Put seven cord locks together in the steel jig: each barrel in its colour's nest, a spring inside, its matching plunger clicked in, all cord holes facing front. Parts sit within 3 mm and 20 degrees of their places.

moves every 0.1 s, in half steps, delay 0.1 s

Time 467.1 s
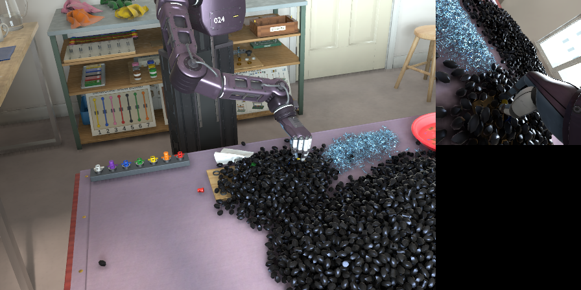C530 R543676538492597476564487424003t512528605i513550606m506537560r492534554l482533549e468614552

hold
hold
hold
hold
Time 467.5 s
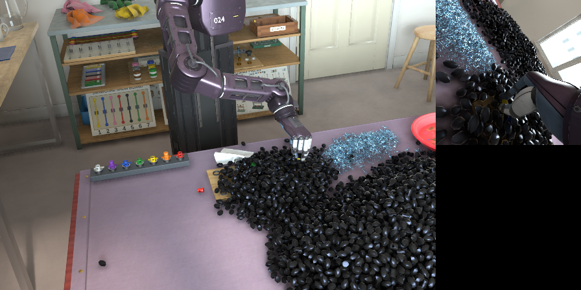C530 R543676538492597476564487424003t512528605i513550606m506537560r492534554l482533549e468614552

hold
hold
hold
hold
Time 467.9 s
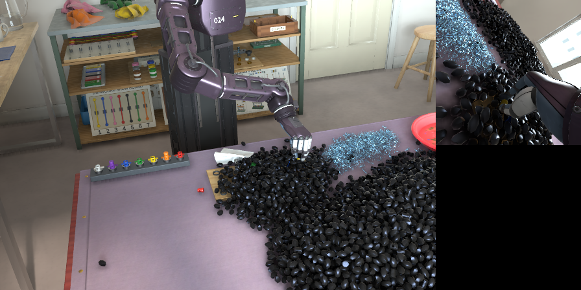C530 R543676538492597476564487424003t512528605i513550606m506537560r492534554l482533549e468614552

hold
hold
hold
R500498500
